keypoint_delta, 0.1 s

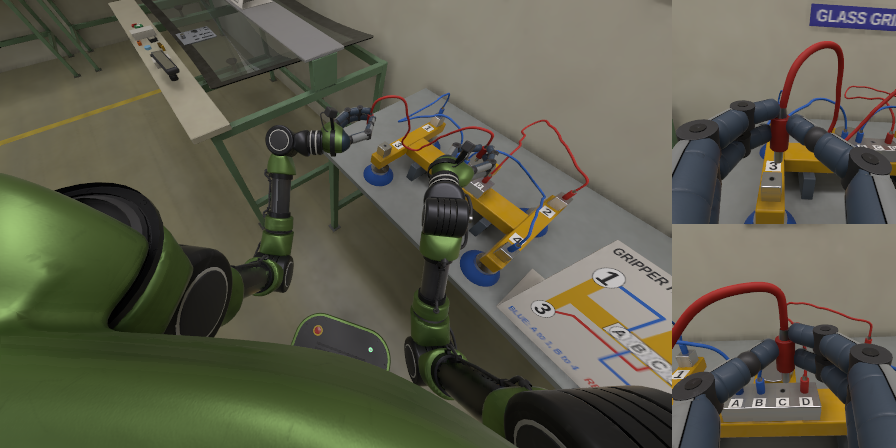R 350 382 417, 81 1 59, 59 -6 -80, 8, tips 0 -12 143, 12 12 146, -12 13 146. L 87 381 540, 81 -9 59, 59 4 -81, 6, tips 0 10 144, 12 -12 146, -12 -15 147. Base. Camera 1485, 0 87 49, 100 0 0

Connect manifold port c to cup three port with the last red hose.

R517538521503497496494497508t500518491i500485493m500483492 L517537522495497506503497496t500472483i500523489m500527488 B500500500
